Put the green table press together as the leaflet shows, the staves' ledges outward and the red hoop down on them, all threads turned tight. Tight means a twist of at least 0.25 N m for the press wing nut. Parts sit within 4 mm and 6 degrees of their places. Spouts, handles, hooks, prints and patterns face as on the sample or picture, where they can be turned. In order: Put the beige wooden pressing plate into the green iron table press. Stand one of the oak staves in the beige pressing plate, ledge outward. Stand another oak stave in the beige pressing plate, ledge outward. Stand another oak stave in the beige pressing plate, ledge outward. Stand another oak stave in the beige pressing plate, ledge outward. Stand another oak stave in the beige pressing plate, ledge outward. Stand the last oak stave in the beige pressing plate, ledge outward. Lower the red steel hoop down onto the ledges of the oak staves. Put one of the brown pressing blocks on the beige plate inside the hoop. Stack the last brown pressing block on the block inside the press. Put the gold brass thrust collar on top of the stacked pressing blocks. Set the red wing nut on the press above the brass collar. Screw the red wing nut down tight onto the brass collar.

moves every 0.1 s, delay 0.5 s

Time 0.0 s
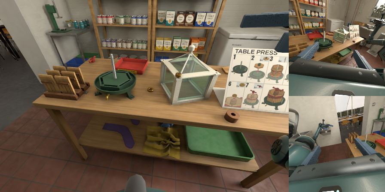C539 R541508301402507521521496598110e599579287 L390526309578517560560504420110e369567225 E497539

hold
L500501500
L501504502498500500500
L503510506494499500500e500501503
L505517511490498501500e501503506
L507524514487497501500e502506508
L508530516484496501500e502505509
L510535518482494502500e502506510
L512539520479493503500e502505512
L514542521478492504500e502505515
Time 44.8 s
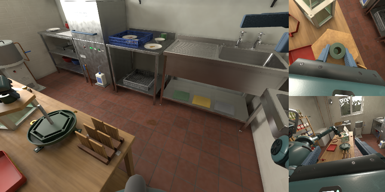C539 R541509301402507521521496598110e599579284 L360581347472583548587500549044e368558248 E497539

hold
hold
hold
hold
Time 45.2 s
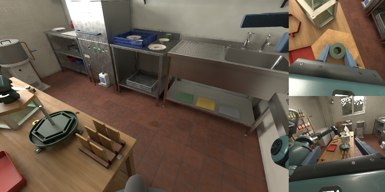C539 R541508301402507521521496598110e599579287 L360581347472583548587500550044e369558249 E497539

L499503496
L497508492
L494515486
L493520483500499500500
L493521482
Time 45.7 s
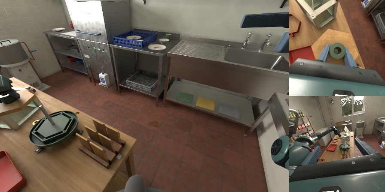C539 R541508301402507521521496598110e599579287 L360581347472583548587500550044e368558249 E497539

L494518484
L495512488
L497506493
hold
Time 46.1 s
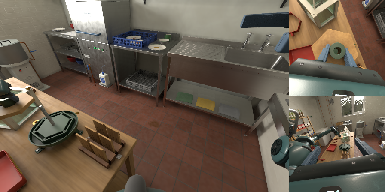C539 R541508301402507521521496598110e599579287 L359585344472583549587500550044e367556245 E497539

L500500499
hold
hold
hold
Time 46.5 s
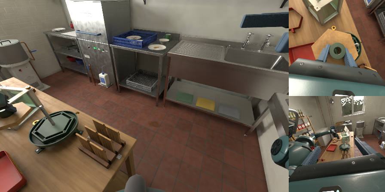C539 R541508301402507521521496598110e599579287 L356593338472583548586500550044e365551237 E497539

hold
L501498500
hold
L501498500
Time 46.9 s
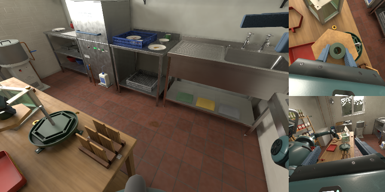C539 R541508301402507521521496598110e599579287 L356594337472583548586500550044e365550236 E497539

hold
L500498500
hold
L501498501
L505498506
L509498513
L515499523501499500500
L520499530
L523499534
L522498534
